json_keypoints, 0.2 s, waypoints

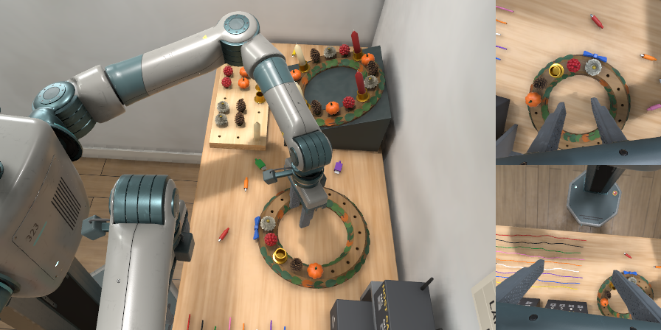R 412 -102 378, 0 0 -100, 0 100 0, 128. L 628 184 143, 1 -1 -100, -48 88 -1, 48. Base. Camera 578 -341 1091, -9 57 -82, 99 14 -1
{"right": {"points": [412.7, -101.9, 497.6, 412.4, -175.9, 377.6, 412.3, -27.9, 377.6]}, "left": {"points": [627.4, 184.3, 263.3, 611.7, 213.5, 143.0, 644.7, 153.7, 143.6]}, "base": [0.0, 0.0, 0.000]}

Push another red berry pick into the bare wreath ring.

{"right": {"points": [412.7, -101.6, 497.6, 412.4, -175.7, 377.7, 412.3, -27.7, 377.6]}, "left": {"points": [592.7, 249.2, 263.2, 574.9, 278.5, 143.2, 610.4, 220.2, 143.1]}, "base": [-0.2, 0.1, 0.000]}
